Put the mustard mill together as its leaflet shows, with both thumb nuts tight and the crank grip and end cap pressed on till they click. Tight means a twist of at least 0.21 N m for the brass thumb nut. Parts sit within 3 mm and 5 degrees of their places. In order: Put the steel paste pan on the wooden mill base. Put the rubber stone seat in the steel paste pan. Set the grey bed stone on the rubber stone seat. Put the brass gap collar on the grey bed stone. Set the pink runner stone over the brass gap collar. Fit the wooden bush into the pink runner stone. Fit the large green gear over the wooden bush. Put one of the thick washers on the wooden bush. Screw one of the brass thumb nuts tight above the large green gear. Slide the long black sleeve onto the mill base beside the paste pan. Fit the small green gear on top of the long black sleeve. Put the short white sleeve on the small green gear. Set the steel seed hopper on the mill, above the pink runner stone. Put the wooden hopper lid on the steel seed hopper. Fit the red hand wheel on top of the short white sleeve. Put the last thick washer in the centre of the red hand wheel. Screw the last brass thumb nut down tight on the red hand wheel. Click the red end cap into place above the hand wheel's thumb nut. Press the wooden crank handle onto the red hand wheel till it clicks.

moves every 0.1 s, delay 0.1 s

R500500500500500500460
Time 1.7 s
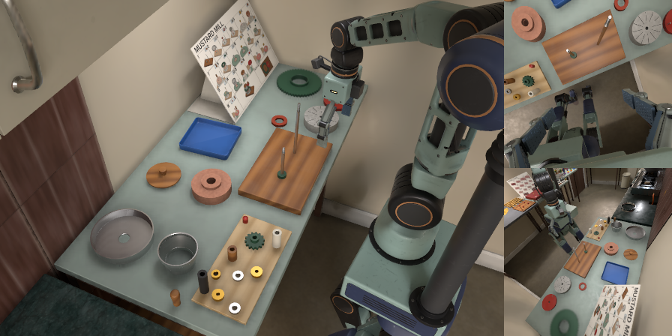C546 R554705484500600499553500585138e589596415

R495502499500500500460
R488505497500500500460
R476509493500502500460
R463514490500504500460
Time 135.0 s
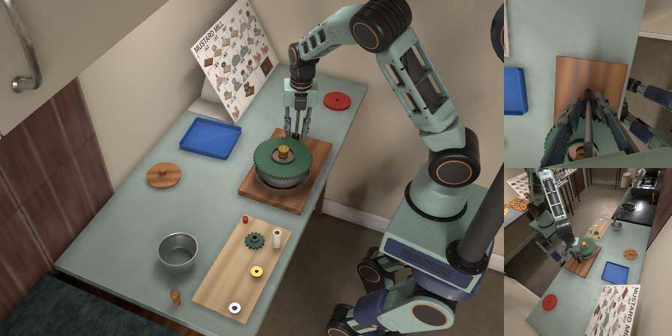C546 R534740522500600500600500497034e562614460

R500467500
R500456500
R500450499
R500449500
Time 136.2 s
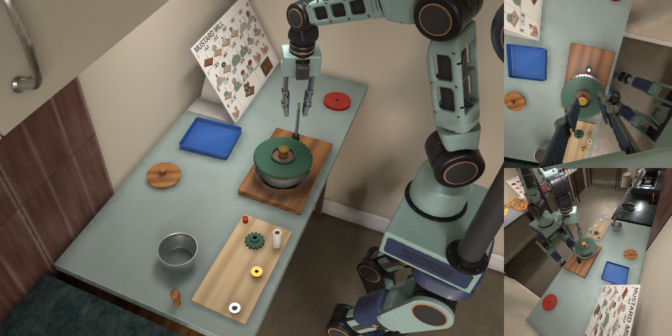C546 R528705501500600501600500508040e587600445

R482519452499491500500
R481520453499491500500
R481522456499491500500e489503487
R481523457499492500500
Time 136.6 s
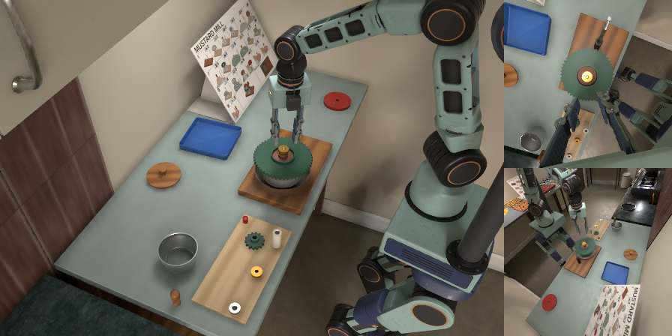C546 R520714480500600500598500522040e585600440

R480524457500492500500
R480525457500492501500
R481526457499491501500
R481527459499492500500
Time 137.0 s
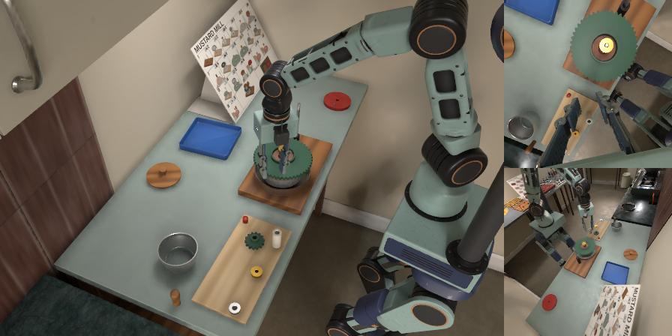C546 R512725461500600501594500534040e577603434

R481529459499492500500
R482530460500492501500
R484532462500493501500
R486533467499494501500
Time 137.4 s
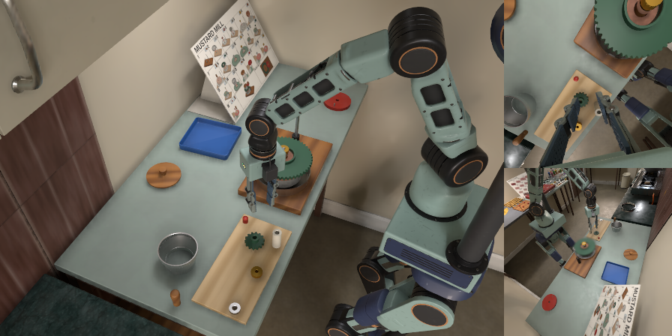C546 R504739444501600501590499544040e567610427

R491527478
R496519489
R498509496
R500504499
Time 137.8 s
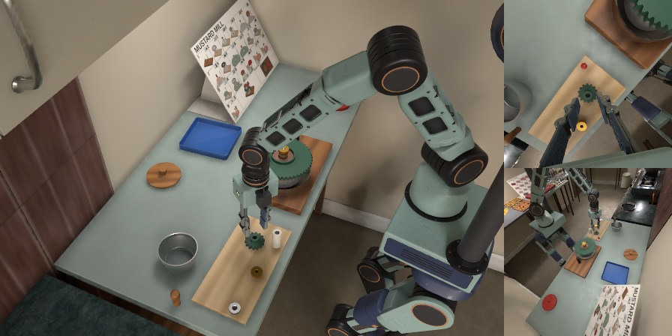C546 R502748438500600500588500547040e561614424

R500501500
hold
hold
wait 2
R500505501
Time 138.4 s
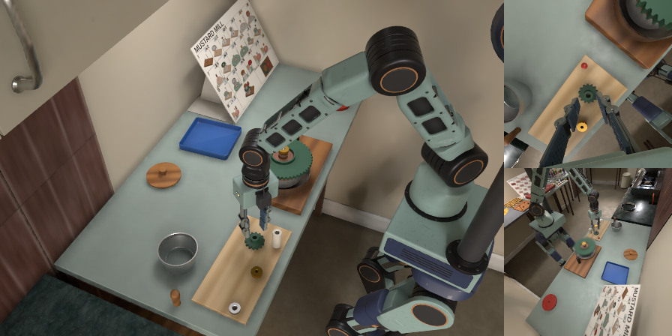C546 R502748438500600500588500547040e561614425

R500511501
R500516501
R500519501
R501517501
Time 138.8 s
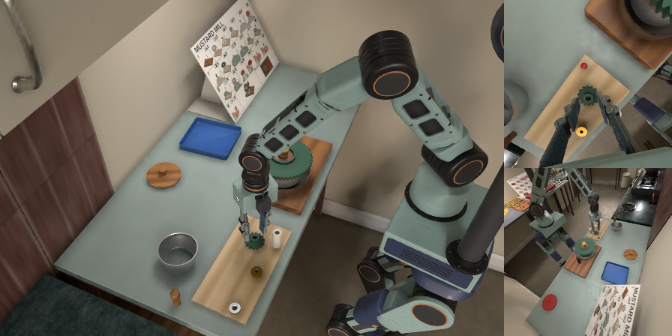C546 R502754438500600500588500547040e557617425

R500512500
R500506499
R500502500
hold
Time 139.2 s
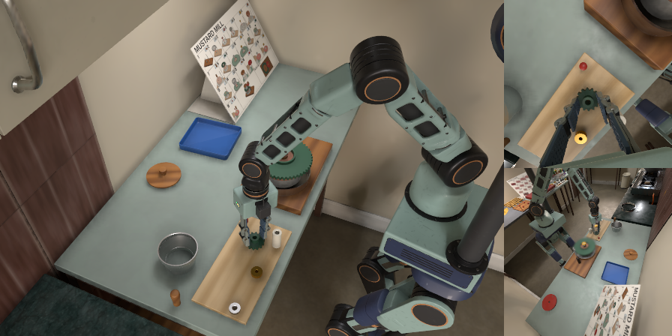C546 R502758438500600500588500547040e555619425

hold
R500500500500500500460
hold
hold
hold
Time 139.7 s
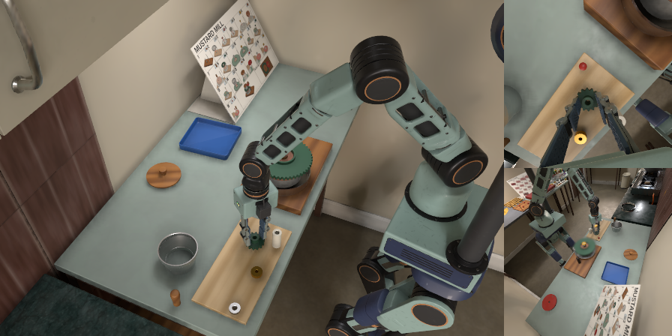C546 R502758438500600500588500547025e555619425

hold
hold
hold
hold
R500493501
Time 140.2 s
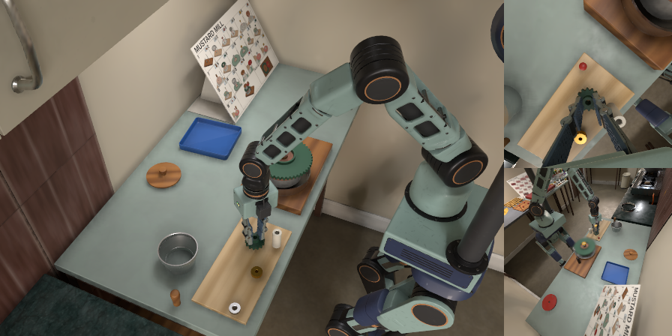C546 R502758438500600500588500547023e555619425

R501484503
R504472512500501500500
R507463521500502500500
R509460528500504500500
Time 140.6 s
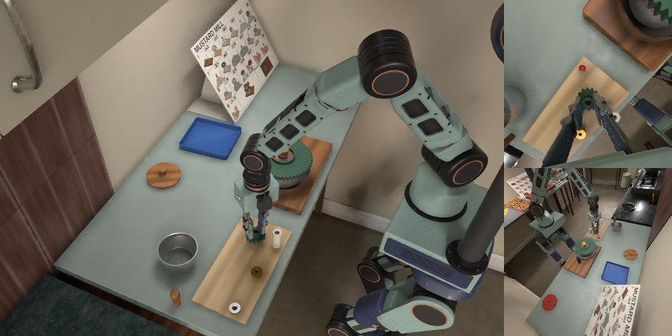C546 R503749442499600500589501546023e562613428

R510460532500506499500
R511462534500506499500e523485509
R512464535501506499500
R513465536501507499500
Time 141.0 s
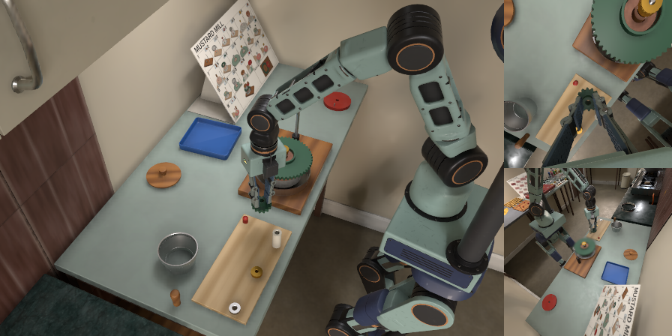C546 R507732456499600499592501539023e573605433

R512466538500507499500
R512467539500507500500
R513468540501507500500
R514469541501508499500
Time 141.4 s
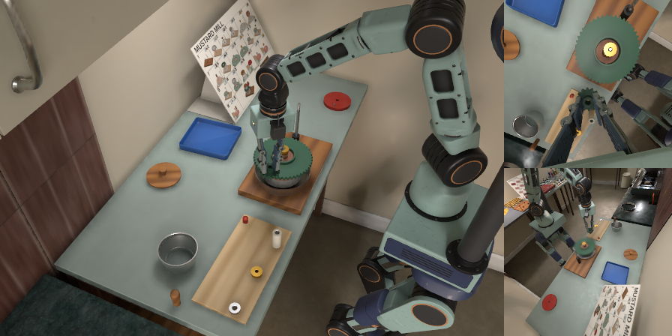C546 R513717472499600500596501529023e581601438

R513471541500508499500
R514473542500508500500
R515474544500507500500
R515477545501508500500
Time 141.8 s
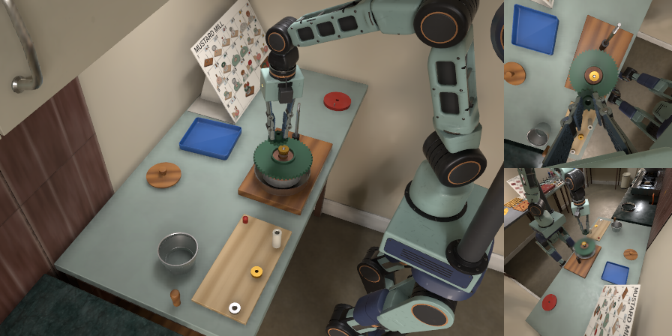C546 R519704490499600500599501517023e585600443

R514481545501508499500
R515485547500508499500
R516490549500509500500
R516499548501509500500
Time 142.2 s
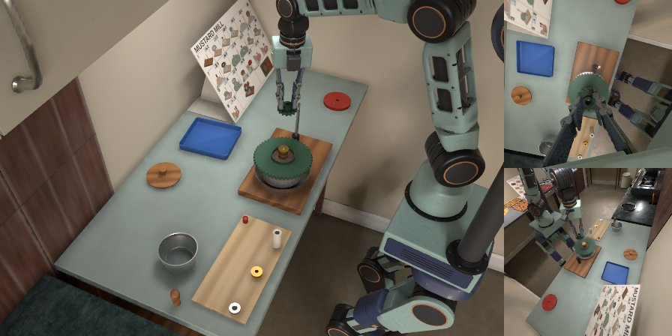C546 R526696511500600499600500505023e581602449

R515505543501508500500
R511508532501505500500
R506507520501502500500e489506507
R503505509
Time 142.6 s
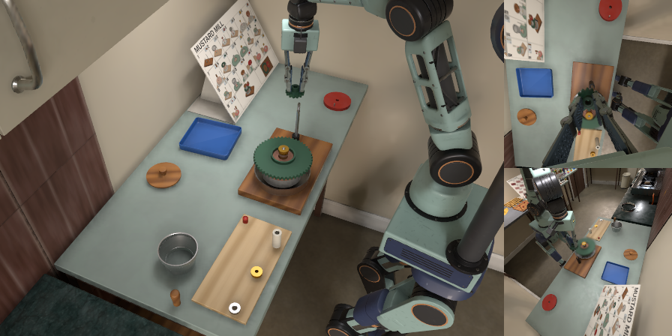C546 R531698527500600499600500495023e574606455

R501503503
hold
hold
hold
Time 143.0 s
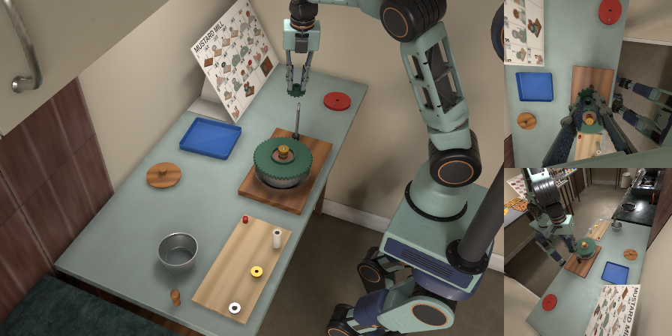C546 R532700529500600500600500495023e574606455

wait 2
R502502493
R504504487
R505505484
R504506485
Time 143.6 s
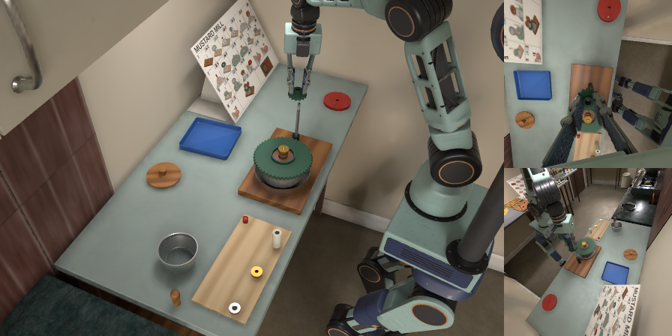C546 R533701524500600500600500495023e577604453

R502508490
R501511496
R500515500
R500520501
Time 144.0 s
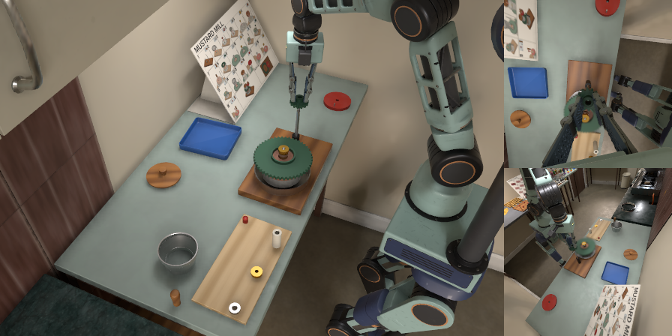C546 R534706522500600500600500495023e577604452

R500527500
R500533500
R500535500
R500535500
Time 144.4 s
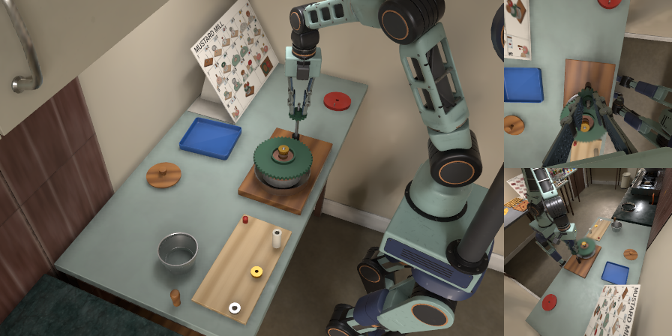C546 R534720522500600500600500495023e571607455

R500532500
R500528500
R500520500
R500513500
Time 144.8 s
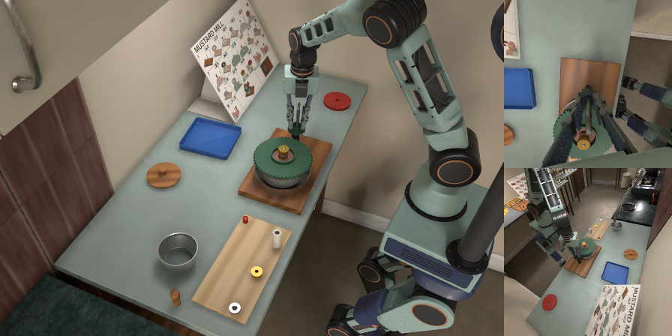C546 R534732522500600500600500495023e566611458

R500510500
R500509500
R500505500
hold
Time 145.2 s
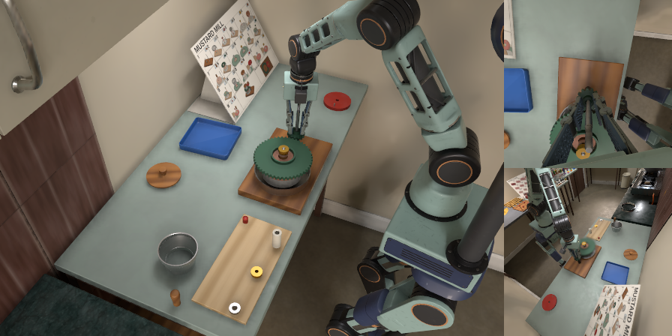C546 R534735522500600500600500495023e564612459

R500501500
hold
R500501500500500500511
hold
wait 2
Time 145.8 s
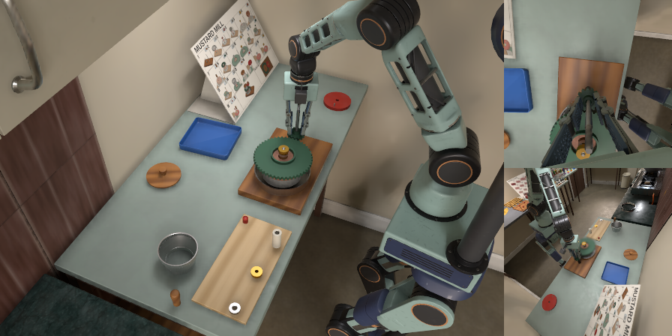C546 R533735522500600500600500495034e564612459

hold
hold
R500493500
R500483500
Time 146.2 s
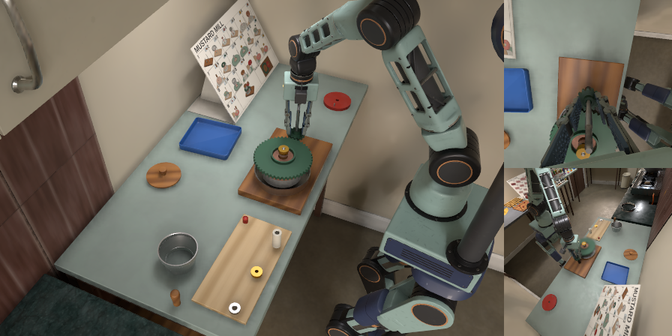C546 R534734522500600500600500495034e565612458

R500467500e513490489
R500455500e518487486
R500448500e521486488
R500449499
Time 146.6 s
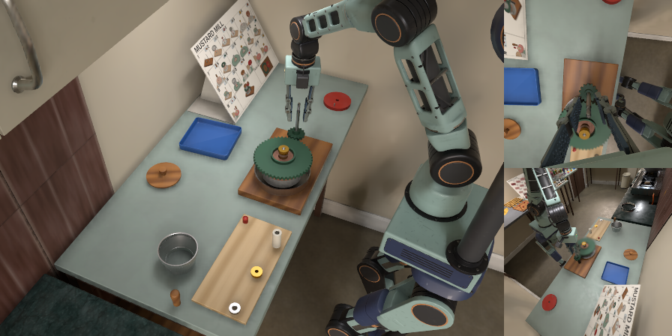C546 R534717522500600500600501495034e572606453

R499457496
R498468489500500500506
R495483475
R492495460
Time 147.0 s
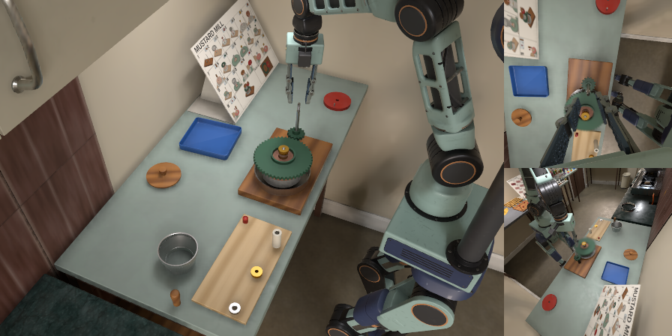C546 R533703516499600501600501495040e581602449

R489505452
R489511449
R490515450
R490517450499499500500
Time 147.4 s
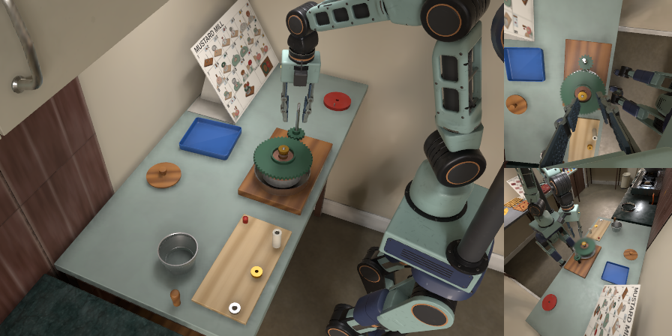C546 R528707495500600501600501495040e589599443

R489520450
R489521451
R490522452
R490523452
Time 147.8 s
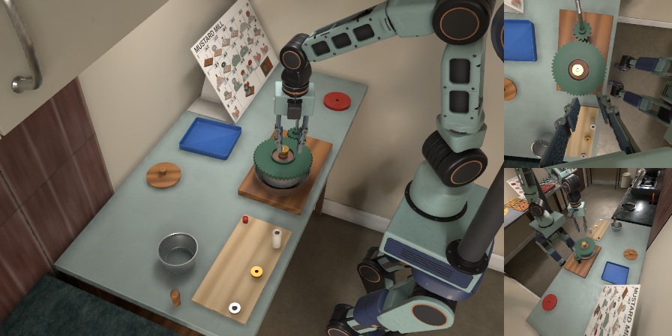C546 R524716473500600501600500496040e590598439

R490524453
R491525454e486505484
R491527454499499500500e483507481
R491528455
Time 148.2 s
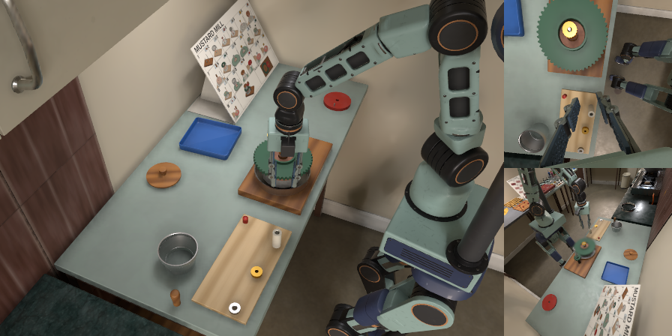C546 R520727453500600501600500496040e584601432

R491529458
R492530462
R495525474
R497518486
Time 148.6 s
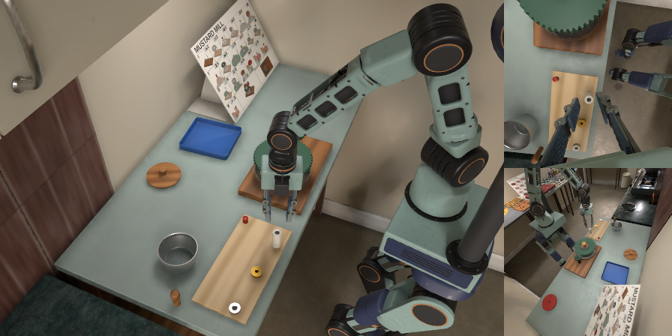C546 R517739437501600501600499496040e575605424

R499510494
R500504498
hold
hold
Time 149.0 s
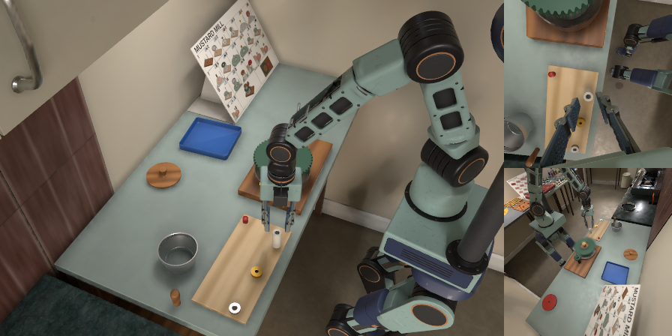C546 R516742436500600501600500496040e573606424

hold
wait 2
R500505501
R501510502
R501516501
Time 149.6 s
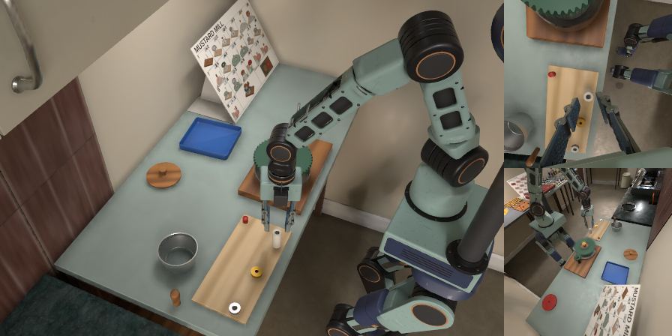C546 R516744436500600500600500497040e572607424

R500519500
R500517500
R500512500
R500506500
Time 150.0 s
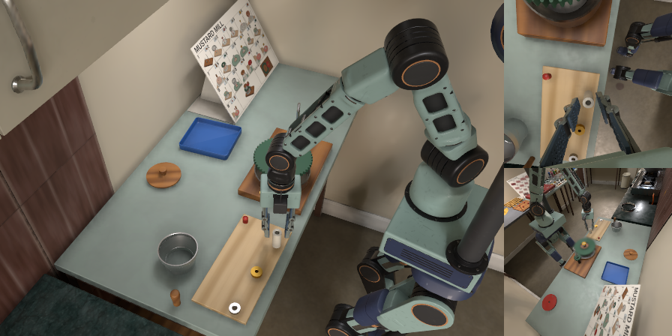C546 R517751436500600500600500496040e567610423

R500502500
R500501500
hold
hold
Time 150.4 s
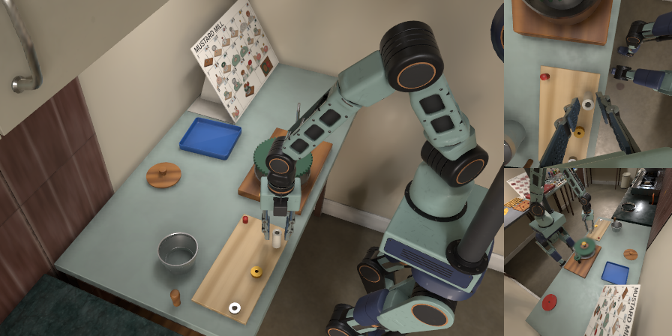C546 R517752436500600500600500497040e566611423

R500499500500500500460
hold
R500500500
hold
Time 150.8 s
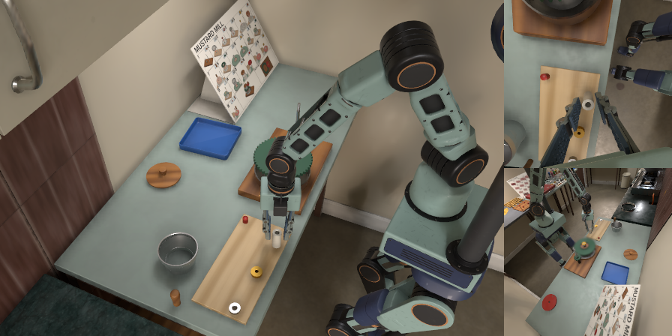C546 R517752436500600500600500497024e566611423

hold
hold
hold
hold
R500493501
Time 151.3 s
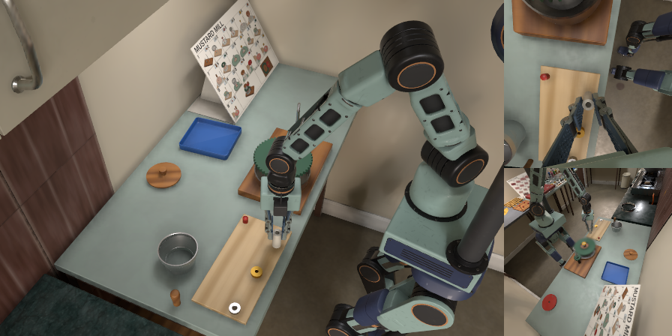C546 R517752436500600500600500497023e566611423

R501483504
R503471514
R506464525
R507462533
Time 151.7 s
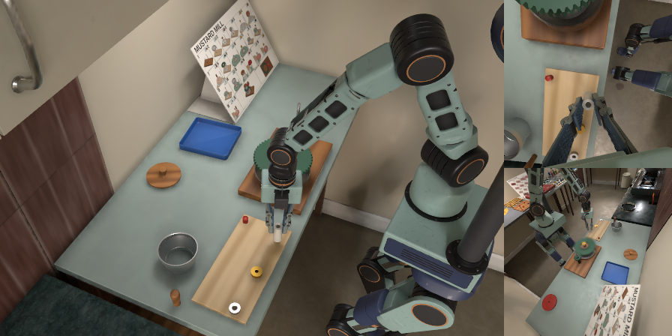C546 R517743440499600500600501497023e575605427

R508464537
R508466539
R509466541
R509467542
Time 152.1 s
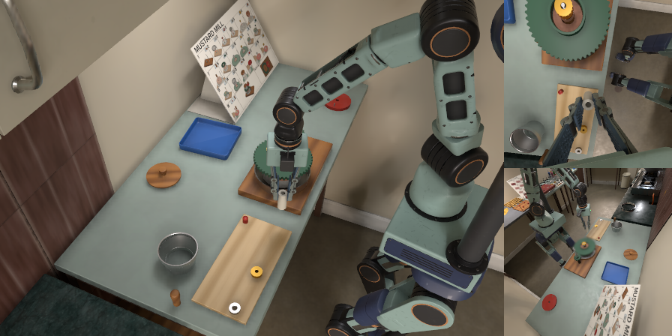C546 R521727456499600500600501497023e586600435

R509469542
R509469543
R510470544
R510471544
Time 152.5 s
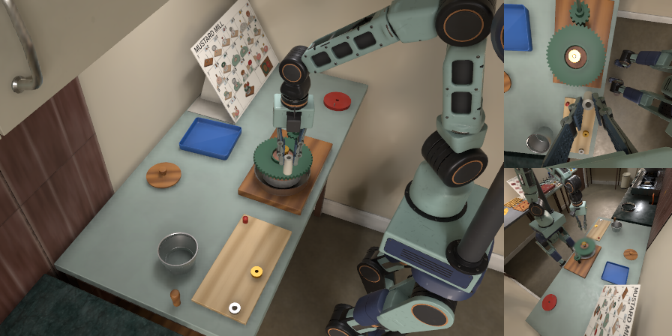C546 R525713475500600500600500497023e593598441

R509472544
R509474545
R510475546
R511476546
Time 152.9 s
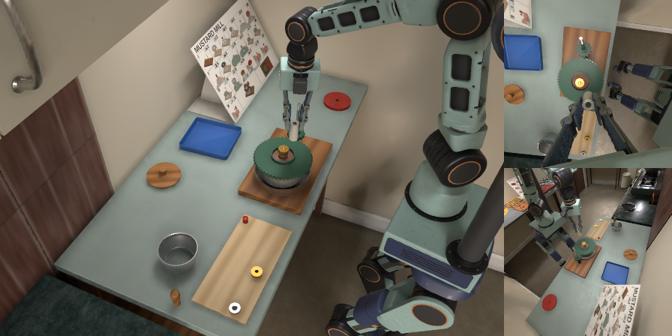C546 R529701495500600500600500497023e592598444

R511478547e484504506
R510481547
R509484545
R507490535
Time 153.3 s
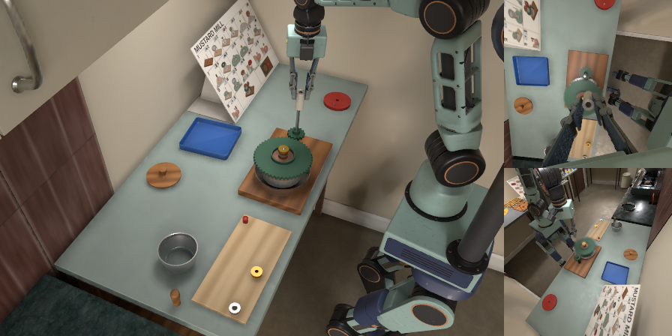C546 R533691515500600499600500497023e584601448

R505495523
R502498511502500500500
R501499504
hold
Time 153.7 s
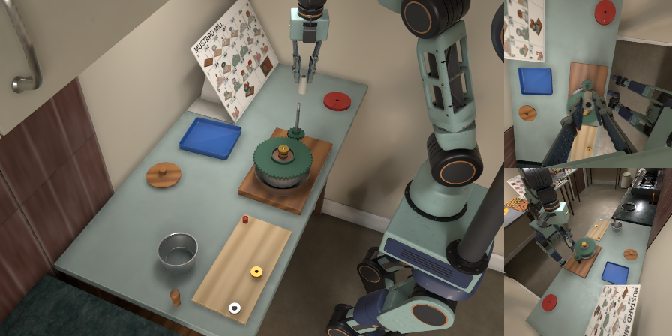C546 R535689524500600500600500497023e582602451

hold
hold
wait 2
R498508498
R496515495
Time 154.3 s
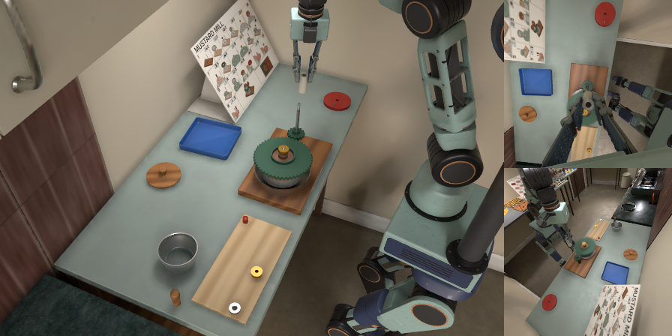C546 R535689524500600501600500497023e582602451

R495518495
R496518496500500500500
R498516498
R499514500
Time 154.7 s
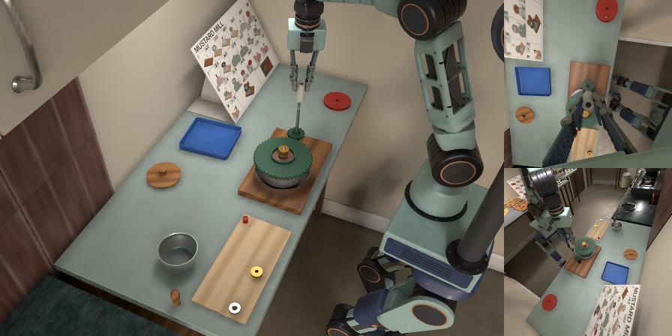C546 R534697522500600501600500497023e579603451

R500520500
R500527500
R500532500
R500535500
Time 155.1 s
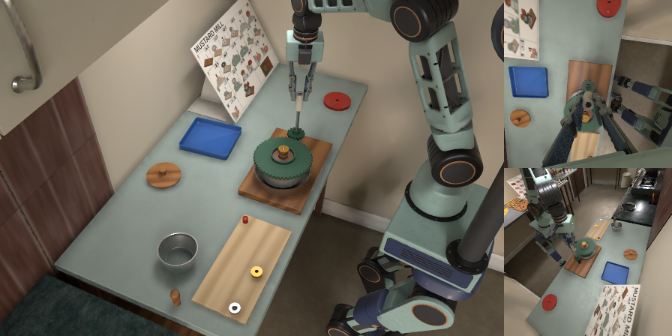C546 R533707522500600500600500496023e575605452

R500535500
R500533500
R500524500
R500514500
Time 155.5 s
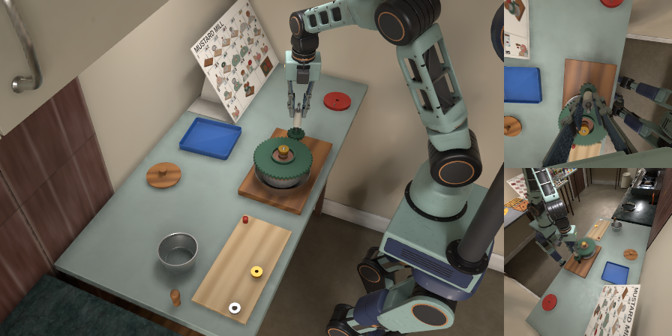C546 R534721522500600500600500496023e570608454

R500506500
hold
hold
R500502500500500500511
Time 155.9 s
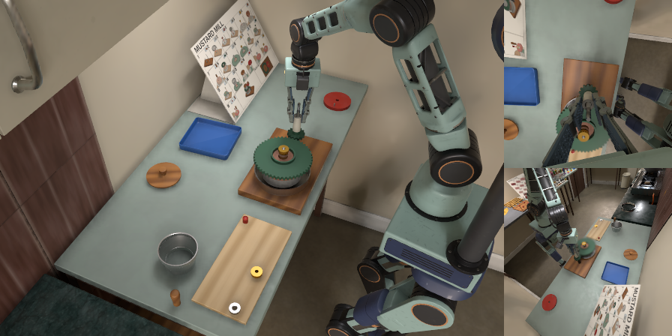C546 R534724522500600501600500496023e569608455

hold
R500501500
hold
hold
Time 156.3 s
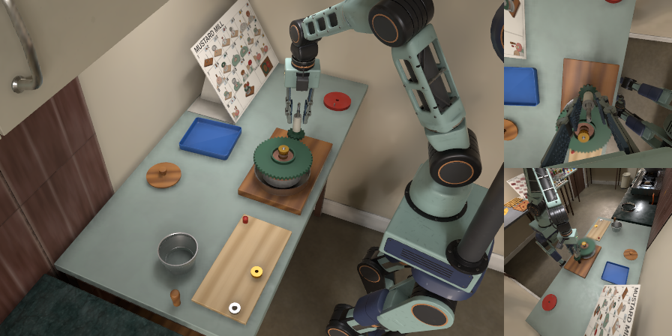C546 R534724522500600501600500496034e569609455

hold
R500491500
R500481500
R500467500e511493491
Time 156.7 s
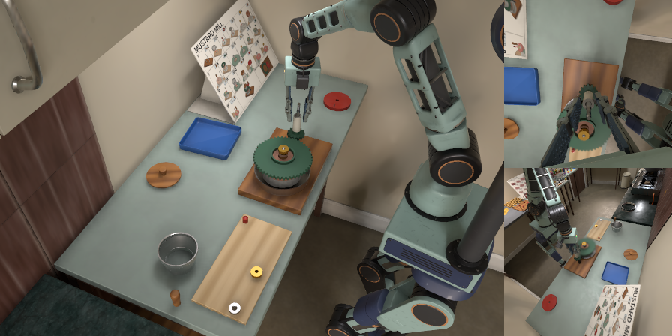C546 R534720522500600501600500496034e571607454

R500458499500500500540
R499461494500500500540
R497471486500500499540
R490484471499500499540
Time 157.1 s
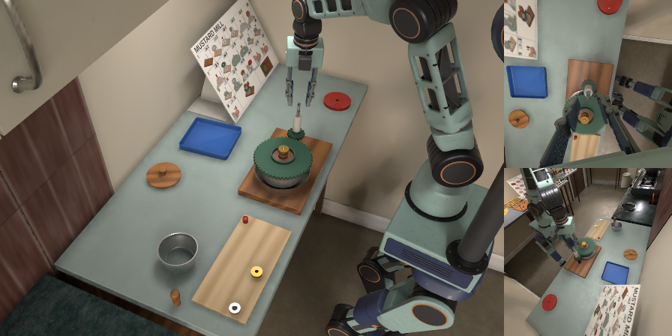C546 R533705519500600501600500497051e578603450

R484494459499500500540
R480502453500500500540
R476506452500500500540
R472509453499500500531
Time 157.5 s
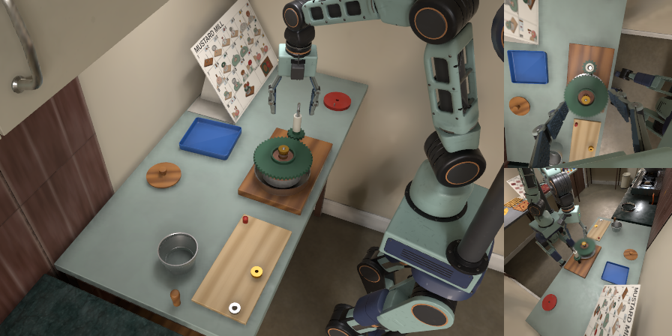C546 R525704499500600501600500496107e584600443

R470511457
R468513458
R466513459
R464514461e477510484
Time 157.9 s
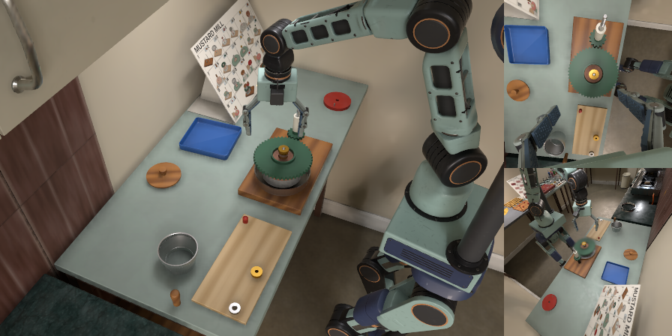C546 R511709481500600501600500496124e578603438

R464515463
R462516463
R462516464
R462517465
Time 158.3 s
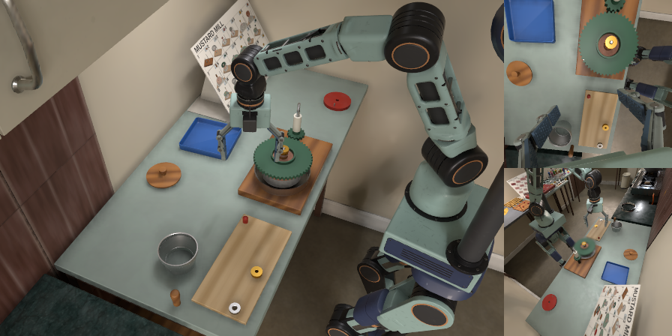C546 R495716465501600501600499496124e566609431

R461517465
R462518466
R462519466
R463519466
